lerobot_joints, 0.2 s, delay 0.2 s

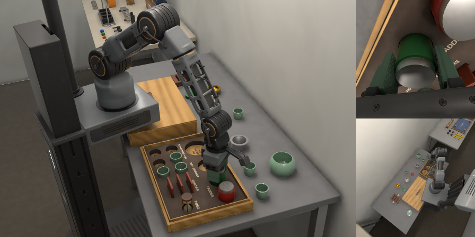R joints 71 48 102 1 30 -13, 206 -433 866, 0 1 -100, -86 -51 -1, 51. Torso joints 581. Base. Camera -351 -1250 1725, 39 74 -55, 86 -51 -7
{"j1.pos": 71.5, "j2.pos": 48.3, "j3.pos": 101.5, "j4.pos": 0.7, "j5.pos": 30.4, "j6.pos": -12.7, "grip.pos": 55, "t1.pos": 580.7, "forward.pos": 0.0, "left.pos": 0.0, "turn_left.pos": 0.0}

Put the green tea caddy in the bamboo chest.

{"j1.pos": 71.5, "j2.pos": 49.8, "j3.pos": 101.0, "j4.pos": 0.7, "j5.pos": 29.4, "j6.pos": -12.7, "grip.pos": 50, "t1.pos": 580.8, "forward.pos": 0.1, "left.pos": 0.0, "turn_left.pos": 0.0}
